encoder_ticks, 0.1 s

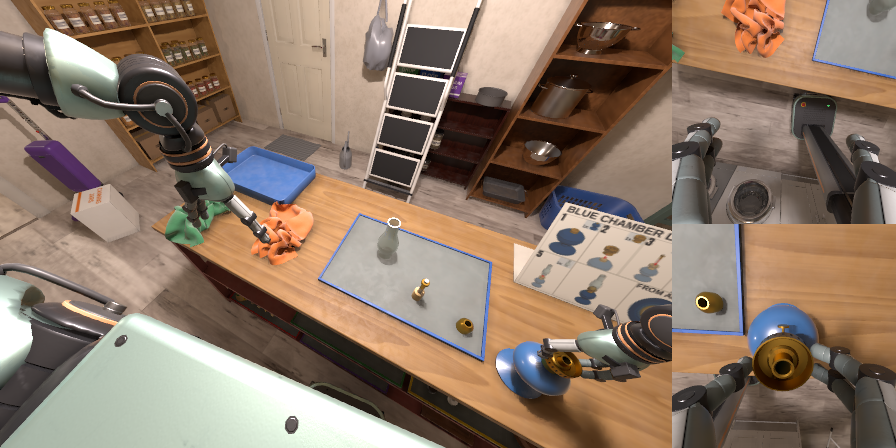R joints -8 66 119 65 -94 118, 379 -419 170, 0 -1 -100, -4 -100 1, 58, tips 0 -40 145, 12 35 146, -12 35 146. L joints 8 135 138 -51 64 -55, 322 311 405, 0 0 -100, 0 -100 0, 126, tips 0 75 145, 12 -74 147, -12 -74 147. Torso joints 800. Base. Camera 126 25 738, 62 22 -76, 33 -94 0
1957,2800,3397,2786,977,3393,58,0,-40,145,12,35,146,-12,35,146,2137,3586,3619,1472,2781,1427,126,0,75,145,12,-74,147,-12,-74,147,800,0,0,2048

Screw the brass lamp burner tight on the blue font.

1962,2839,3409,2823,989,3412,63,0,-42,145,12,38,146,-12,37,146,2137,3586,3619,1472,2781,1428,126,0,75,145,12,-74,147,-12,-74,147,800,0,0,2048
